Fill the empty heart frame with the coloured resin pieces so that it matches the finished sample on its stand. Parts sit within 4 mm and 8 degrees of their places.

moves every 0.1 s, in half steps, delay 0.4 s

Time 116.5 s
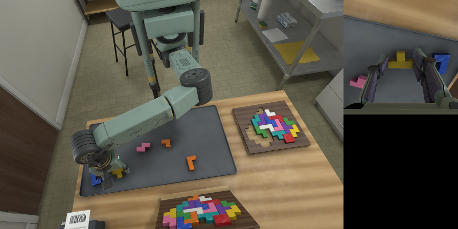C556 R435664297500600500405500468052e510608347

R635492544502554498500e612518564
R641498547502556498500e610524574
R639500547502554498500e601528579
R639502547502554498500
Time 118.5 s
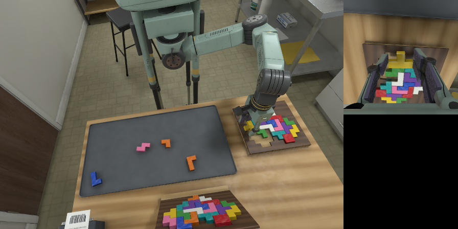C556 R562659338499600500483500599052e575615426

R498500500
hold
hold
hold
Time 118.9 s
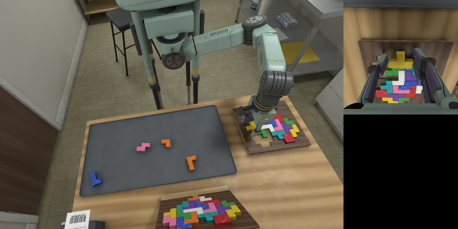C556 R564661339500600500487500599052e576616427

R502502502
R504504504
R504506506
R504510504
R502512500
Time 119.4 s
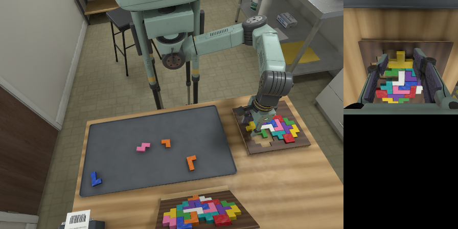C556 R564661339500600500487500599052e576616427

R500512500
R498512500
R500512500
R500512500
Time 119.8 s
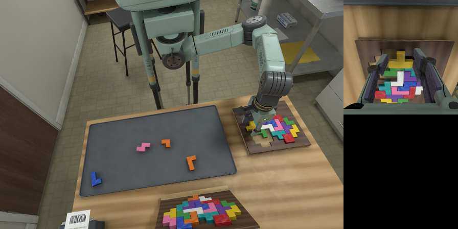C556 R565663340500600500487500599052e576617428

R500510500
hold
hold
R500500500500500500510
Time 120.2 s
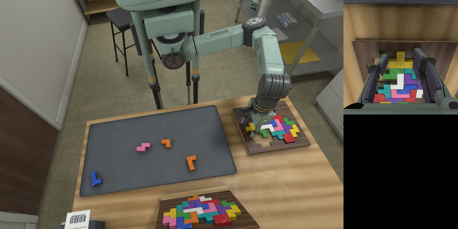C556 R565666339500600500487500599052e576618428

R500500500500500500506
hold
hold
R500498500
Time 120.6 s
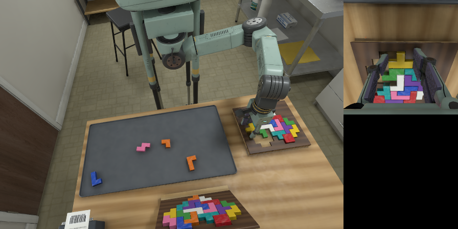C556 R565667339500600500487500599052e576619428

R500488500
R498480498500502500500
R490474496500508500500
R470472487500520500488
R441472476500540500500
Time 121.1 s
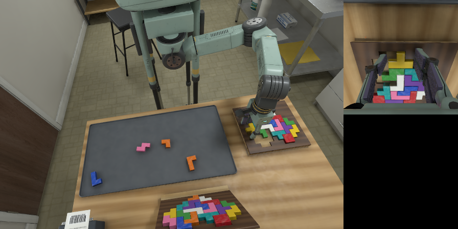C556 R565666340500600500487500599058e576619428

R413474463500560500500
R393482455500572500500
R384488450500580500500
R381496452500582500500
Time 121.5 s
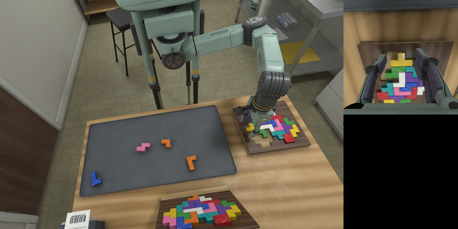C556 R562661338500600500493500600058e576616426

R383500452500582500500
R380504450500584502500e465478411
R384508450500580502500e459476415
R393512457500572500500
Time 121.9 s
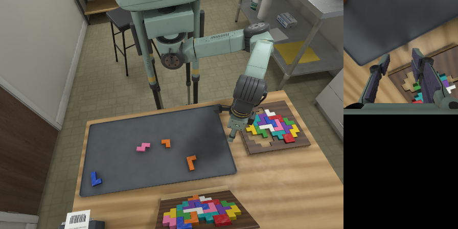C556 R541657329500600500543500590046e574615411

R415518465498558502500
R447518478498538502500
R474516489500518502500
R492512496500506500500
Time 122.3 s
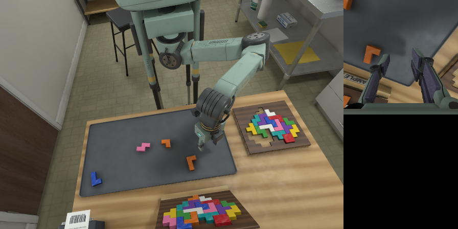C556 R516658319500600501586499551046e567613392

R498510498
hold
hold
hold
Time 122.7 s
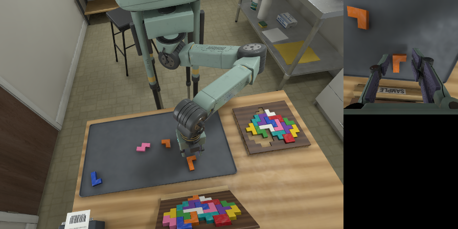C556 R503661314500600500597500523046e562615381

R500512500
R500524500
R500528500
R502524500500500500480
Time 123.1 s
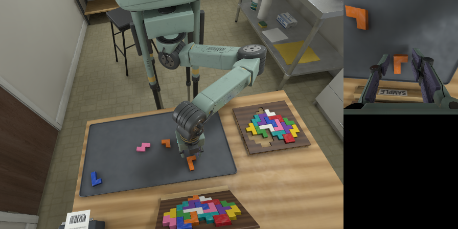C556 R503662314500600500598500522046e562616381

R500514500
hold
hold
R500500500
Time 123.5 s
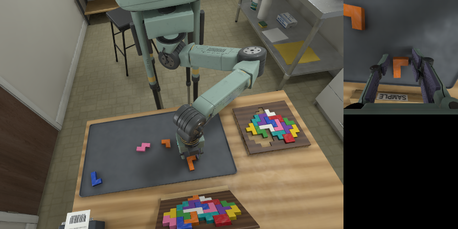C556 R503667314500600500598500522046e562618381

hold
R500498500
R500488500
R502476500500498500500
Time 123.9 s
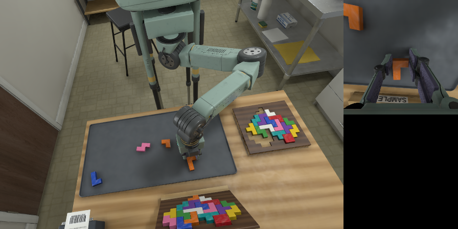C556 R503668314500600500598500522035e562619381

R506468500500494500500
R514464502500486500500
R532462505500466500500
R548464508500444500500
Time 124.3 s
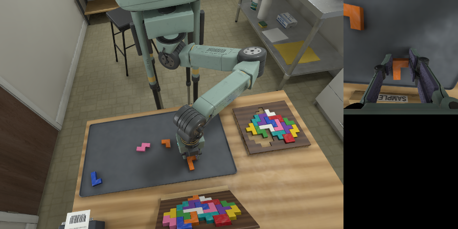C556 R503667314500600500598500522034e562618381

R564474510500428500500
R572482510500420500500
R574490510500416500500
R574496510500416500500
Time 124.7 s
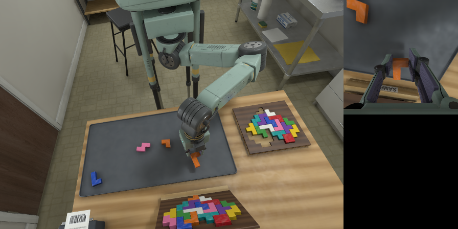C556 R508659315500600500592500539034e563614384

R574500512500416500500
R574500512500418500500e509478546
R574500512500418498500
R574500510500418498500
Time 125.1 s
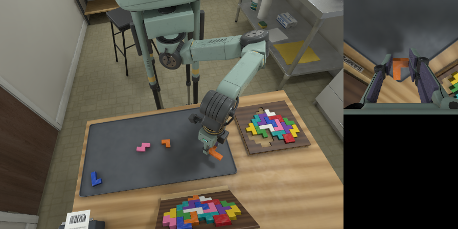C556 R523656317500600500555500584034e566609393

R574500510500416500500
R574500510500416500500e511510528
R574500512500416500500e513516524
R574502510500418500500
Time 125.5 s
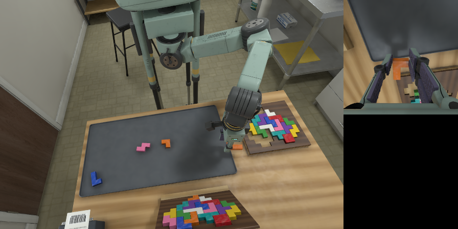C556 R538656319500600500497500600034e568605403

R576500512500416498500
R574500512500416498500
R574502512500416498500
R572506510500418500500e508514510
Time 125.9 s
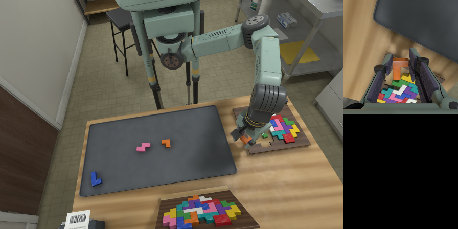C556 R554656322499600500439500580034e570606409

R566512510500426500500e512526508
R558518508500434498500
R540518505500454498500
R520516503500476498500
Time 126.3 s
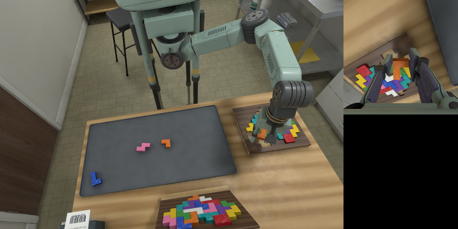C556 R570656324500600500405500530034e570604414

R508514502
R502510500500498500500
hold
hold
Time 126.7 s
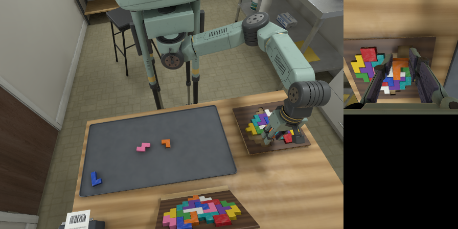C556 R580659325500600500401500489034e572607415

hold
R502502498
R504504496
R504508496
R502510498
R500512500
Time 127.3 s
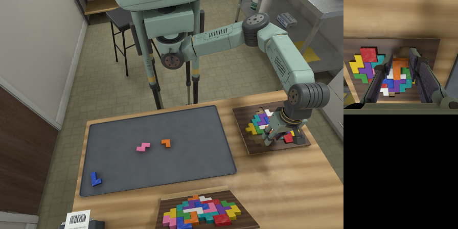C556 R581661326500600500401500487034e572608415

R500512502
R500512502
R500512500
R500512498
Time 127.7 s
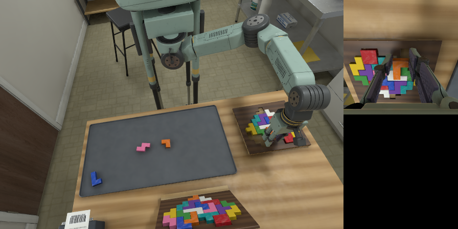C556 R581663325500600500401500487034e572609414

R500508498
hold
hold
R500502500500500500510
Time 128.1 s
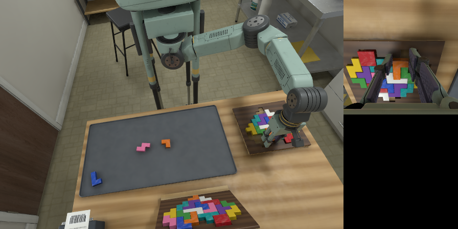C556 R581665325500600500401500487034e573610415

R500502500500500500506
hold
hold
R500494500
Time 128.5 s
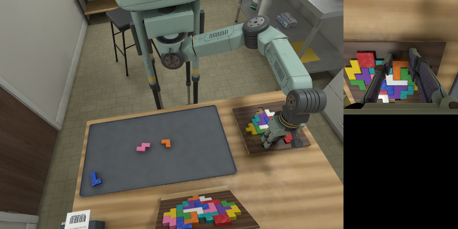C556 R581666325500600500401500487034e573610415

R500484500
R494476500500502500500
R484472501500506500500
R456470501500518500506
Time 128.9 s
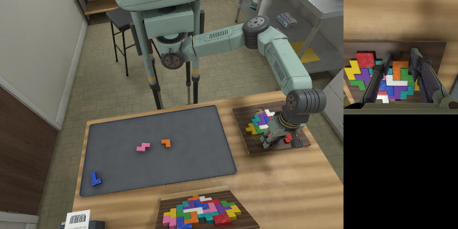C556 R581666325500600500401500487041e573611415

R418470499500534500500
R384476498500546500500
R358482497500556500500
R348488499500560502500
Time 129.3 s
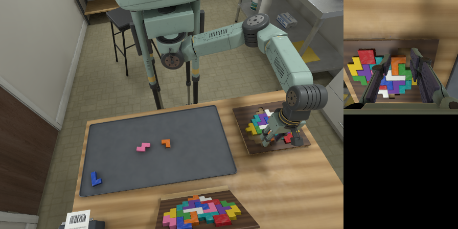C556 R579661325500600500400500490040e572609415

R348496499500562502500
R346500499502564502500
R344500499502564502500
R344500499500562502500
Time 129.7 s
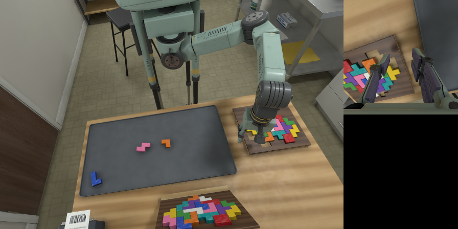C556 R554657325501600500403501525046e571605414

R344500499500562502500
R348500499500560502500
R344500499500562502500
R350504499500560500500
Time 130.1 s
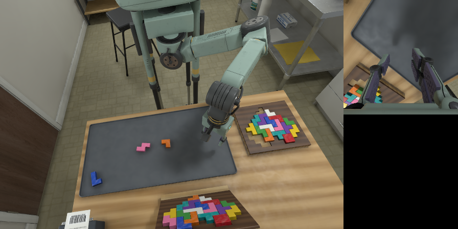C556 R521656325500600500425500566046e568604404

R348506499500562500500
R356510497500558502500
R370516498500552502500
R396520499500542502500
